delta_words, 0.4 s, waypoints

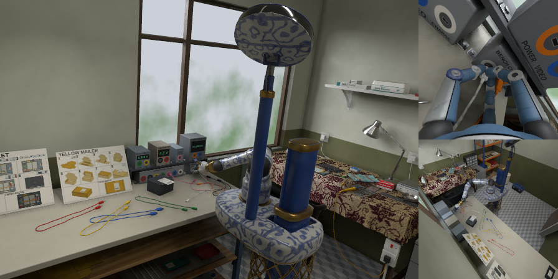R -31 773 2044, -59 41 70, 63 -30 71, 4, tips 0 -14 146, 3 1 141, -9 11 146. Base. Camera 818, 2 26 97, 100 -9 0

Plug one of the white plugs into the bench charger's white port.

R left 2 away 4 tipaway 0 close 4t500517491i490495493m517484487 B500500500
